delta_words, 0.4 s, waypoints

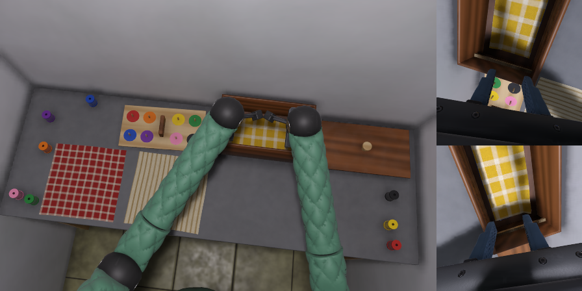R 229 1119 396, 2 98 22, 12 -22 97, 44. L 34 1118 420, 3 98 22, -12 22 -97, 44. Camera 1288, 1 95 30, 100 -1 0

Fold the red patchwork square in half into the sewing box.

R left 148 down 14 near 67 tipaway 0 L left 147 down 15 near 67 tipaway 0
